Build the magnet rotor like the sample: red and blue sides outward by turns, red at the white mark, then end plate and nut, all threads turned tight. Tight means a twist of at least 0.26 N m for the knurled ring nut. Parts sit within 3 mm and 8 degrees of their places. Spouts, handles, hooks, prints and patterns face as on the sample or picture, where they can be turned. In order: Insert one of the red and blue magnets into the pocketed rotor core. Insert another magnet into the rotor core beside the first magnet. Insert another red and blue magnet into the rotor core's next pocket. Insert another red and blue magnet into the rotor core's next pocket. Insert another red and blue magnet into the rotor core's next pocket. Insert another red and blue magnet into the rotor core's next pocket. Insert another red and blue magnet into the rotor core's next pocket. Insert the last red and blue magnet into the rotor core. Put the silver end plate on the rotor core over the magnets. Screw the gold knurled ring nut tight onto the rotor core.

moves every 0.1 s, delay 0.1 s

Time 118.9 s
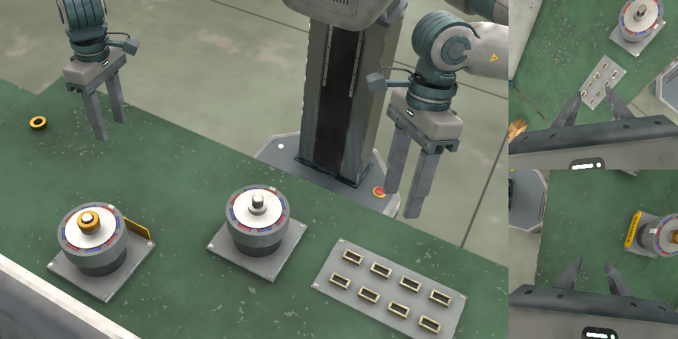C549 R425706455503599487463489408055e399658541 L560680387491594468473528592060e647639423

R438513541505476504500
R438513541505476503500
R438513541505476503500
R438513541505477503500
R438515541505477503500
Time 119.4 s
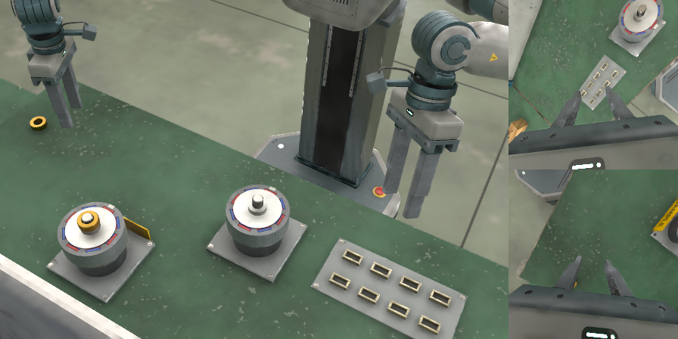C549 R400711472501600495495495400055e393658558 L560680387491594468473528592060e647639423

R439518540504480502500
R443521538503483501500
R457522529502489501500
R472521519
R486515510
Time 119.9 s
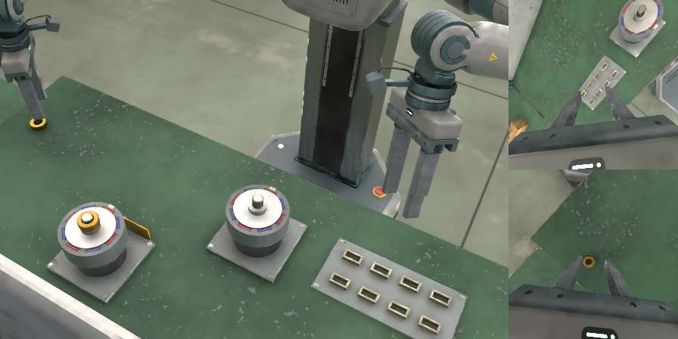C549 R378719486501600499519499402055e391658570 L560680387491594468473528592060e647639423

R495509504
hold
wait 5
R501499500
hold
hold
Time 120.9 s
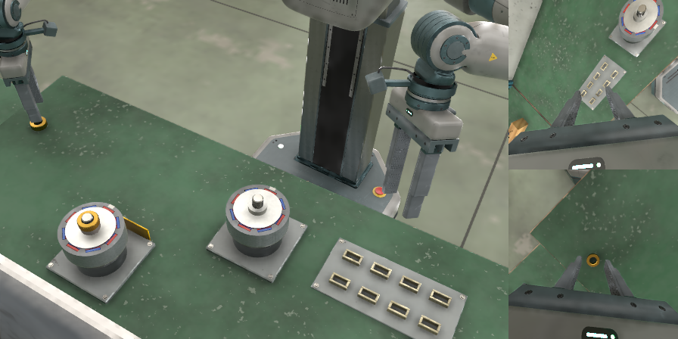C549 R376723487500600500520500402055e391660571 L560680387491594468473528592060e647639423

hold
R499505500
R497512500
R496520500
R497524500
R498524501
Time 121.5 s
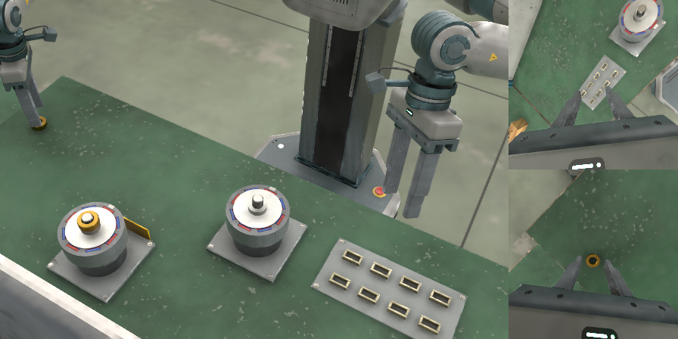C549 R375727487500600500520500402055e392661571 L560680387491594468473528592060e647639423

R499519501
R500512501
hold
hold
R500499501500500500460
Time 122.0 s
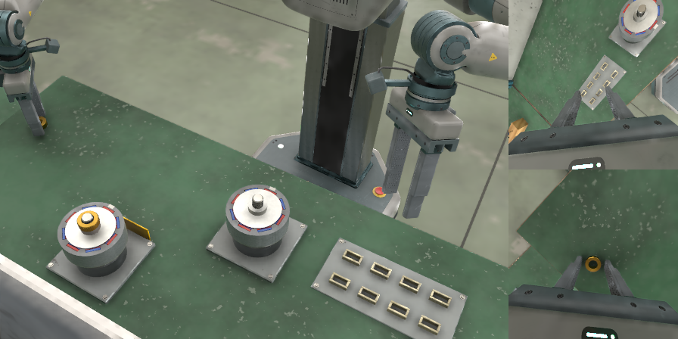C549 R374733487500600500520500402055e392664570 L560680387491594468473528592060e647639423

R500499501500500500460
R501499501500500500460
R501499501500500500490
R501499501500500500490
R501499501500500500490
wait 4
R504488498500499500500
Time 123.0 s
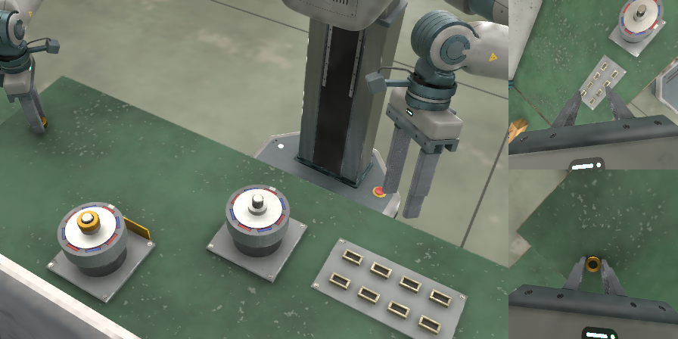C549 R374733487500600500520500402037e392664570 L560680387491594468473528592060e647639423

R511478494500498500500
R526471484500494500500
R542470475500490500500
R555473468500484500500
R560476464500480500500
